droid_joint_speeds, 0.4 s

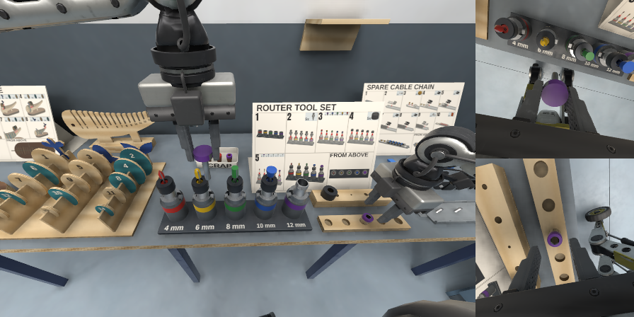R joints 91 105 -100 126 -96 83 -59, 267 -426 83, 0 0 -100, -99 15 0, 42. L joints 115 15 -86 101 -64 95 -101, 345 -4 287, 0 0 -100, -14 -99 0, 33. Torso joints 431. Base. Camera 122 -18 461, 73 -16 -66, -21 -98 0

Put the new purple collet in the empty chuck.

[-0.15, -0.07, -0.17, -0.06, -0.15, -0.28, 0.04, 0.62, 0.00, 0.00, 0.00, 0.00, 0.00, 0.00, 0.00, 0.79, 0.000, 0.000, 0.000, 0.000]
